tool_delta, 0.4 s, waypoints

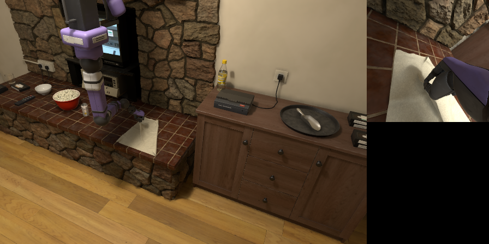R -316 1167 1708, 1 100 1, 87 -1 49, 0, tips 15 47 118, 17 58 122, 7 33 70, -8 29 64, -17 31 57. Base. Camera 1241, 2 56 83, 100 -3 0

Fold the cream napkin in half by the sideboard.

R495509490t506531479i509458474m500500499r500500499l501500501 B500500500
